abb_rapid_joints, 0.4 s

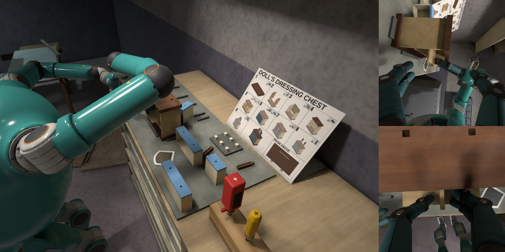R joints 133 45 -85 110 87 -89 -164, 495 -27 142, 36 -13 -92, -24 -97 4, 30, tips 0 -24 146, 12 23 147, -12 23 147. L joints 54 81 -32 114 -19 34 -85, 493 118 165, 20 -97 -12, 3 -11 99, 110, tips 0 64 146, 12 -63 147, -12 -62 147. Torso joints 378. Base. Camera 57 -799 689, 53 60 -60, 75 -66 0
T_ROB_R: MoveAbsJ [132.8,45.2,-85.5,109.6,87.0,-89.5,-164.0], vmax, fine, tool0;
T_ROB_R: g_MoveTo 29.6;
T_ROB_R: Set_thumb [0.0,-23.9,145.6];
T_ROB_R: Set_index [11.5,22.9,146.6];
T_ROB_R: Set_middle [-11.5,22.7,147.0];
T_ROB_L: MoveAbsJ [54.1,80.7,-32.2,113.9,-18.6,34.3,-84.6], vmax, fine, tool0;
T_ROB_L: g_MoveTo 110.0;
T_ROB_L: Set_thumb [0.0,64.5,145.5];
T_ROB_L: Set_index [11.5,-62.9,147.0];
T_ROB_L: Set_middle [-11.5,-62.4,147.0];
Set_torso [378.3];
Set_base [0.0,0.0,0.0];

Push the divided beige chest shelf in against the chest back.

T_ROB_R: MoveAbsJ [134.5,43.7,-86.7,115.9,83.3,-90.5,-153.6], vmax, fine, tool0;
T_ROB_R: g_MoveTo 46.2;
T_ROB_R: Set_thumb [0.0,-34.5,145.6];
T_ROB_R: Set_index [11.5,33.4,146.6];
T_ROB_R: Set_middle [-11.5,33.2,147.0];
T_ROB_L: MoveAbsJ [54.0,80.8,-32.1,113.9,-18.6,34.3,-84.6], vmax, fine, tool0;
T_ROB_L: g_MoveTo 110.3;
T_ROB_L: Set_thumb [0.0,63.6,145.6];
T_ROB_L: Set_index [11.5,-63.2,146.9];
T_ROB_L: Set_middle [-11.5,-62.8,147.0];
Set_base [-0.1,0.3,0.0];
